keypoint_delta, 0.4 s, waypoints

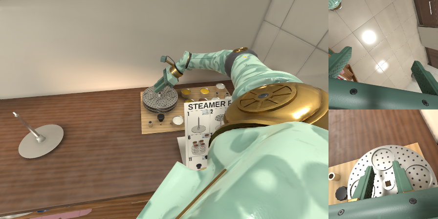R -40 492 637, -72 70 -5, -6 0 100, 34. L -373 282 -64, -13 86 -50, -55 -48 -68, 110. Base. Head -53 46. Camera 610, 0 72 70, 100 0 0

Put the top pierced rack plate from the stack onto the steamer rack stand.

R498500500501500500501500500 L498500500501501500501501500 B490491494
